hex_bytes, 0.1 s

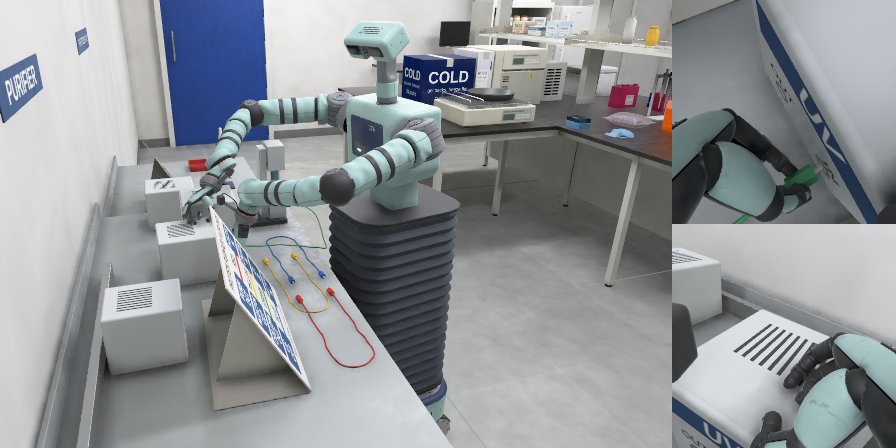R -376 594 1389, 26 82 -51, -88 -1 -47, 15, tips 15 20 90, 14 59 91, 5 36 62. L -321 679 1417, -61 61 49, -24 -74 63, 2, tips 14 -28 104, 13 -49 106, 6 -38 54. Base. Camera 1582, 0 39 92, 100 -1 0

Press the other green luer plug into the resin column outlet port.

800800800800800800C688008008008008008008008008008158047FD800800800FF4800800800800800800800800800800800800
